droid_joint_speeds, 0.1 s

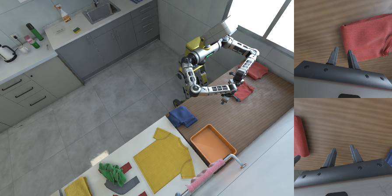R joints 87 31 -90 92 -93 89 42, 473 -115 116, 0 0 -100, 33 -94 0, 43. L joints 76 27 -81 105 74 -93 49, 422 62 102, 8 -3 -100, 45 89 1, 30. Torso joints 374. Base. Camera 710 -912 1345, -49 17 -86, 54 83 -14

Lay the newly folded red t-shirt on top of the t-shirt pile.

[0.00, 0.14, 0.00, 0.26, -0.04, -0.04, -0.53, 0.61, 0.05, -0.07, -0.01, -0.23, -0.03, -0.06, 0.03, 0.68, 0.000, 0.000, 0.000, 0.00]
